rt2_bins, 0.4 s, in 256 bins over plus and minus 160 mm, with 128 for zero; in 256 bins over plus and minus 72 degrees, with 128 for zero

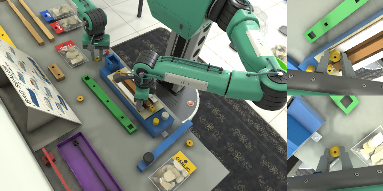R 471 -119 52, -1 0 -100, 75 -66 -1, 23. L 525 195 94, 0 1 -100, -78 -63 0, 27. Base. Camera 966 497 854, -50 -33 -80, -68 72 13

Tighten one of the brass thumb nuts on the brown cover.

0 128 128 128 128 128 128 255 128 128 128 128 128 218 170 128 128 128
